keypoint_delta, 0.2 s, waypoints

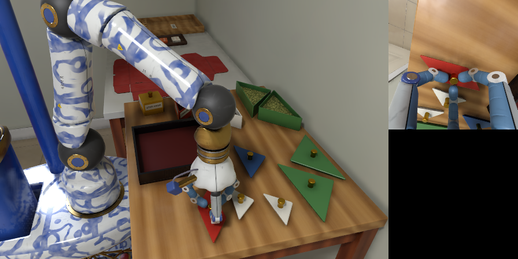R 28 504 437, 0 100 0, -9 0 100, 22, tips 0 -19 133, 17 9 133, -16 10 133. Base. Camera 1384, -1 56 83, 100 2 0

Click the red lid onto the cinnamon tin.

R500511500499500508501500492t500503500i495498500m504497500 B500500500
